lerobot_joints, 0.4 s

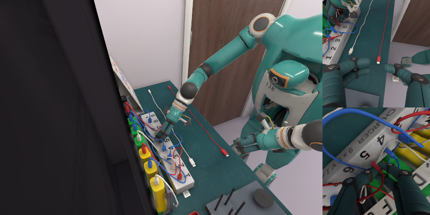R joints 42 31 -30 93 22 -68 -8, 615 -165 76, 68 12 -73, 43 74 52, 0, tips 0 -3 143, 12 12 147, -12 -1 143. L joints 41 44 -29 118 78 -77 62, 392 55 149, 6 -65 -76, -100 -5 -4, 24, tips 0 21 129, 12 -20 131, -12 -20 131. Torso joints 484. Base. Camera 808 253 633, -34 -68 -65, -88 47 -4
{"right_j1.pos": 42.0, "right_j2.pos": 31.3, "right_j3.pos": -29.6, "right_j4.pos": 93.5, "right_j5.pos": 22.5, "right_j6.pos": -68.3, "right_j7.pos": -8.4, "right_grip.pos": 0, "right_thumb_x.pos": 0.0, "right_thumb_y.pos": -3.5, "right_thumb_z.pos": 143.0, "right_index_x.pos": 11.5, "right_index_y.pos": 12.0, "right_index_z.pos": 147.1, "right_middle_x.pos": -11.5, "right_middle_y.pos": -1.2, "right_middle_z.pos": 142.9, "left_j1.pos": 40.9, "left_j2.pos": 43.7, "left_j3.pos": -29.3, "left_j4.pos": 118.2, "left_j5.pos": 78.4, "left_j6.pos": -77.1, "left_j7.pos": 61.6, "left_grip.pos": 19, "left_thumb_x.pos": 0.0, "left_thumb_y.pos": 21.2, "left_thumb_z.pos": 129.4, "left_index_x.pos": 11.5, "left_index_y.pos": -19.8, "left_index_z.pos": 130.7, "left_middle_x.pos": -11.5, "left_middle_y.pos": -19.7, "left_middle_z.pos": 130.7, "t1.pos": 484.4, "forward.pos": 0.0, "left.pos": 0.0, "turn_left.pos": 0.0}

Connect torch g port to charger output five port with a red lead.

{"right_j1.pos": 41.8, "right_j2.pos": 31.3, "right_j3.pos": -29.4, "right_j4.pos": 91.3, "right_j5.pos": 24.5, "right_j6.pos": -66.4, "right_j7.pos": -9.8, "right_grip.pos": 0, "right_thumb_x.pos": 0.0, "right_thumb_y.pos": 20.8, "right_thumb_z.pos": 126.7, "right_index_x.pos": 11.5, "right_index_y.pos": -15.2, "right_index_z.pos": 133.1, "right_middle_x.pos": -11.5, "right_middle_y.pos": -16.1, "right_middle_z.pos": 134.4, "left_j1.pos": 41.2, "left_j2.pos": 43.7, "left_j3.pos": -29.2, "left_j4.pos": 118.0, "left_j5.pos": 78.4, "left_j6.pos": -77.2, "left_j7.pos": 61.6, "left_grip.pos": 19, "left_thumb_x.pos": 0.0, "left_thumb_y.pos": 21.2, "left_thumb_z.pos": 129.5, "left_index_x.pos": 11.5, "left_index_y.pos": -19.0, "left_index_z.pos": 130.7, "left_middle_x.pos": -11.5, "left_middle_y.pos": -20.0, "left_middle_z.pos": 130.8, "t1.pos": 483.8, "forward.pos": -0.2, "left.pos": -0.1, "turn_left.pos": 0.0}
